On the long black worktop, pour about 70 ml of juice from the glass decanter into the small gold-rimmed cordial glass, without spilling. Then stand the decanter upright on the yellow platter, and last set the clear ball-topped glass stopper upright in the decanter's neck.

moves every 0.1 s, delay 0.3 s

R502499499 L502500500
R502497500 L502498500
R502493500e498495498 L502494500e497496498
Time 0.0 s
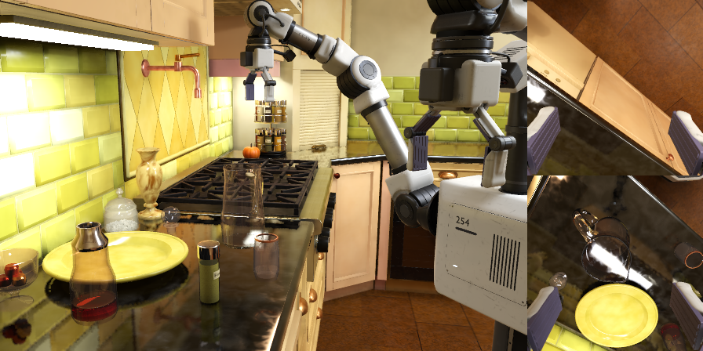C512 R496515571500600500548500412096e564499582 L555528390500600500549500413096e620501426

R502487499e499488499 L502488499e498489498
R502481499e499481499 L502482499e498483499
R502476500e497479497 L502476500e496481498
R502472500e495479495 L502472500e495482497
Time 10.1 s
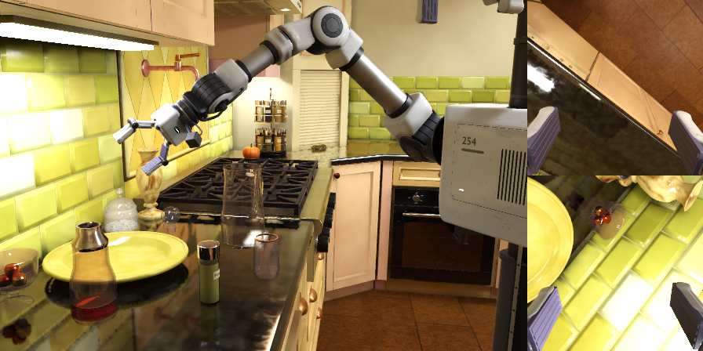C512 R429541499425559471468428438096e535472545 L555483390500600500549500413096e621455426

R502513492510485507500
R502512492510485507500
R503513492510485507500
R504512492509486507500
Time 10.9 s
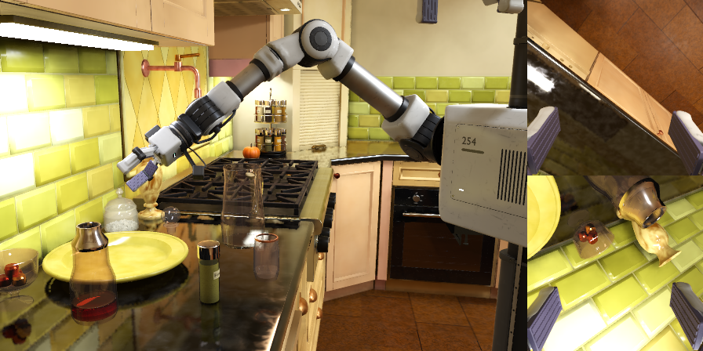C512 R428551491430556456512449415096e529480543 L555483390500600500549500413096e621455426

hold
R503500500
R503501499500499501500
R504505497504494504500
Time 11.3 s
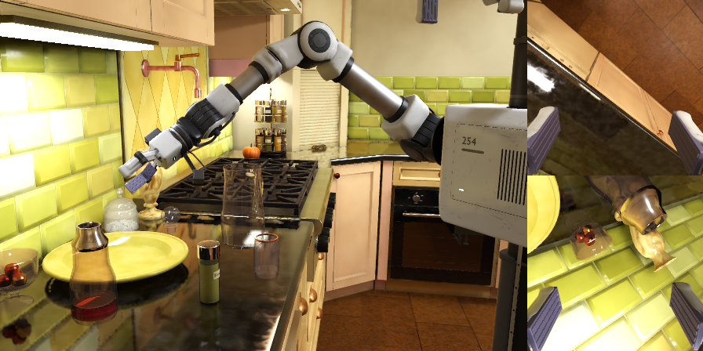C512 R428552491430556455516451414096e528480543 L555483390500600500549500413096e621455426

R504510494508489507500
R504513493509486508500
R504514492509485509500
R505513493509485509500
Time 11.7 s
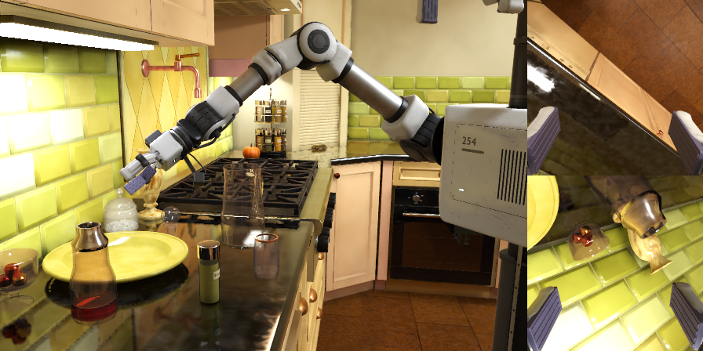C512 R429554490431555453522455414096e528481543 L555483390500600500549500413096e621455426

R505512493509486509500
R506512493508486509500
R506513493508485510500
R505514492508485510500
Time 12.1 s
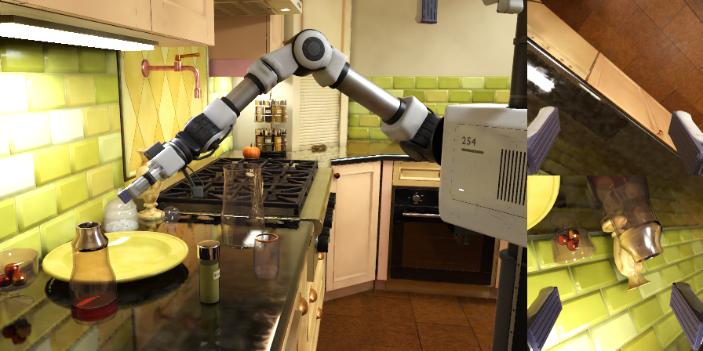C512 R429560487435553446545471416096e525485543 L555483390500600500549500413096e621455426

R504514492507486510500
R503514491506488509500
R501513490505490508500
R498511489504493505500
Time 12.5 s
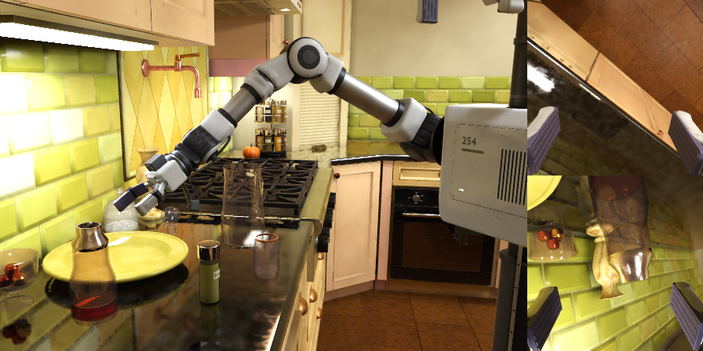C512 R431565483440551439565488425096e523489542 L555483390500600500549500413096e621455426

R496509490
R498505494500499501500
hold
R502498500
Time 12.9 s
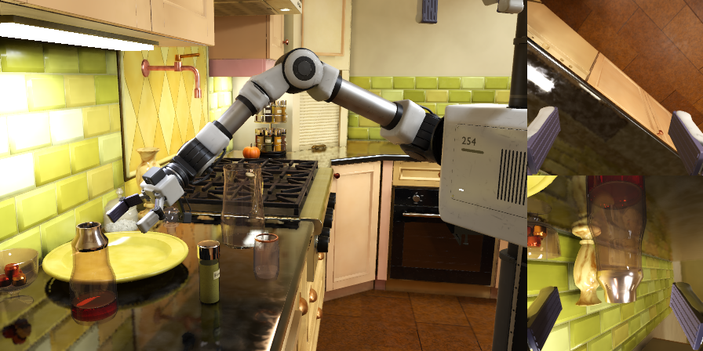C512 R430571479443550435575499434096e520495539 L555483390500600500549500413096e621455426

hold
hold
hold
hold
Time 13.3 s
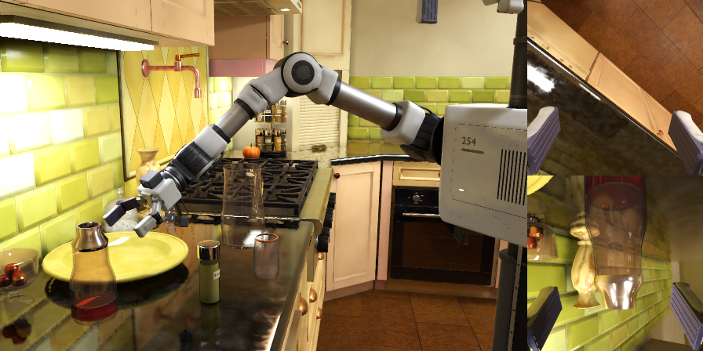C512 R429572478443550434575500434096e519497538 L555483390500600500549500413096e621455426

R503499500
hold
R503498500
hold
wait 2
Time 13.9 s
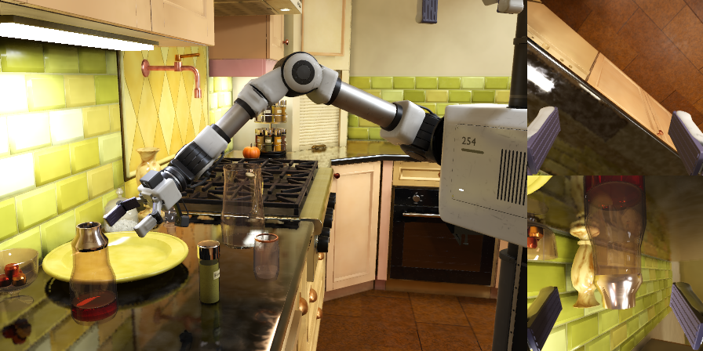C512 R429572478443550434575500434096e519497538 L555483390500600500549500413096e621455426

R499502497
R496506492
R491510486
R487514481
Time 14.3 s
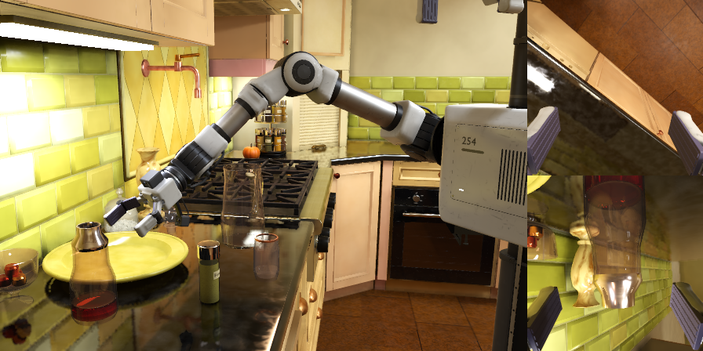C512 R429572478443550434575500434096e519497538 L555483390500600500549500413096e621455426

R484516478
R483516478
R486513482
R490509487
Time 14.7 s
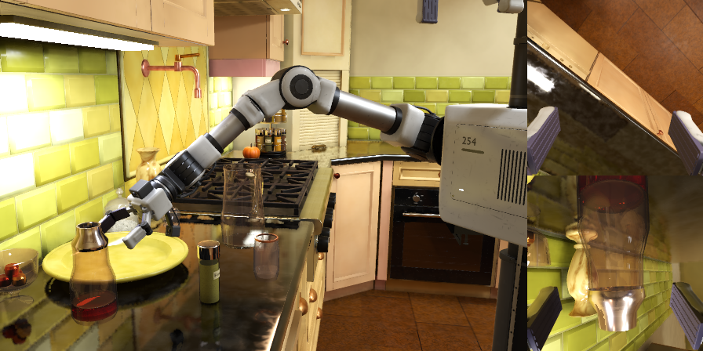C512 R424577471443550434576499435096e518505533 L555483390500600500549500413096e621455426

R494505492
R497503495
hold
hold
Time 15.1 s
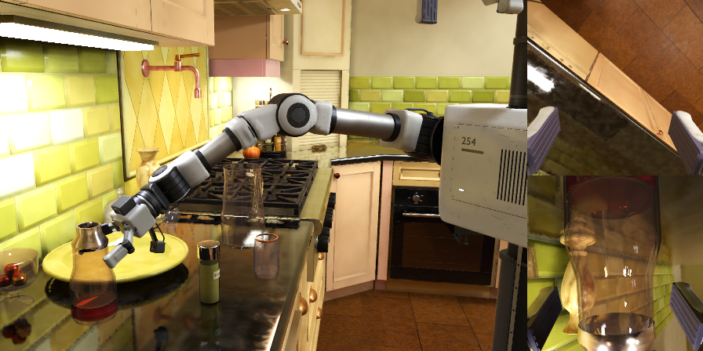C512 R418583464444550434576499435096e515519526 L555483390500600500549500413096e621455426

hold
R503499501500500500460
R503499501500500500460
R503499501500500500460
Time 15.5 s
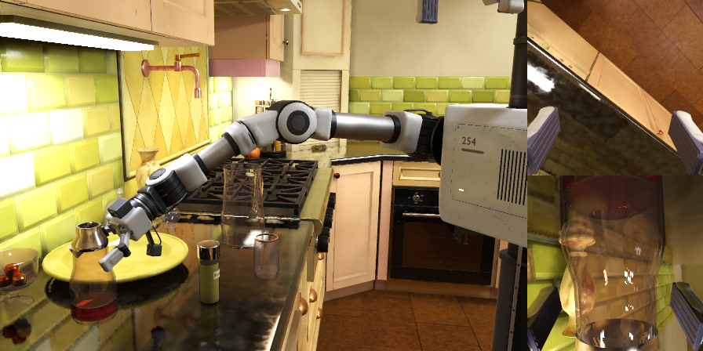C512 R417583463443550434575500434096e515523525 L555483390500600500549500413096e621455426

R503499501500500501472
hold
hold
hold
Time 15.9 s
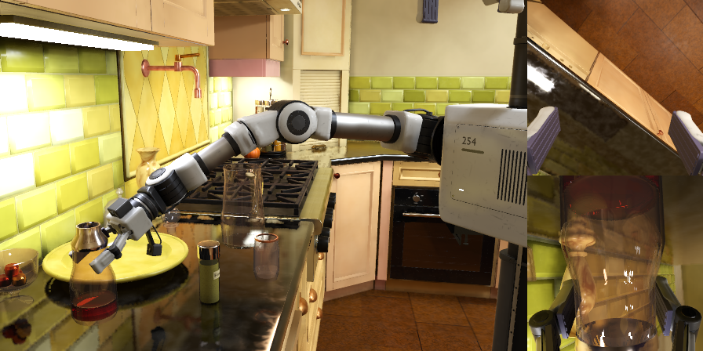C512 R417583463443550434575500434065e515523525 L555483390500600500549500413096e621455426

hold
R503494500
R503487500
R506477500
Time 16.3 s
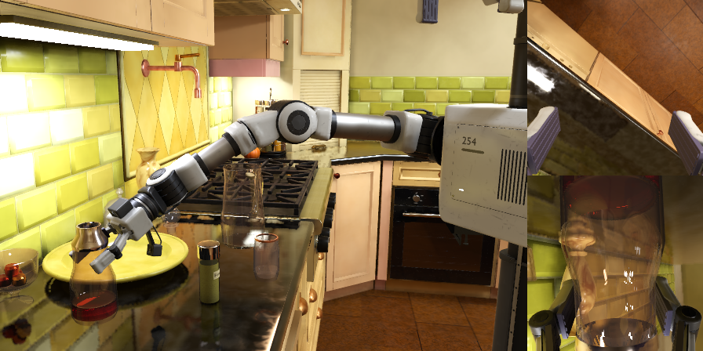C512 R417583463443550434575500434065e515523525 L555483390500600500549500413096e621455426

R512469501
R523466502499500499500
R534468501499499497500
R543474500496499493500
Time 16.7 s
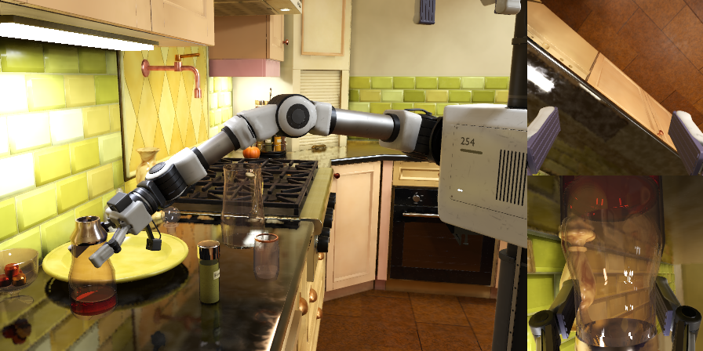C512 R417579462443550435575500434065e516519525 L554483389501600500549500413096e621455426

R549479499493499489500
R552482499491499487500
R553482499490498487500
R553483500489498487500
